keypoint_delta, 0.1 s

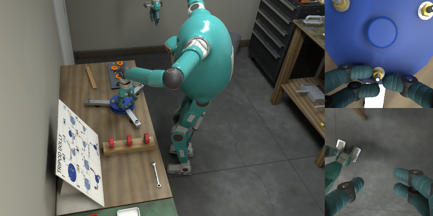R -2 977 2021, 0 100 0, -35 0 94, 40, tips 0 -29 145, 12 28 146, -12 28 146. L -139 1151 1312, 0 100 0, 84 0 54, 6, tips 0 13 129, 12 -15 131, -12 -6 128. Base. Camera 1187, 3 66 75, 100 -5 0

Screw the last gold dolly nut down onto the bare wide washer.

R500500500498500504502500496t500500500i500500500m500501500 L502500502493500513508500488t500502500i500502500m500495502 B500500500
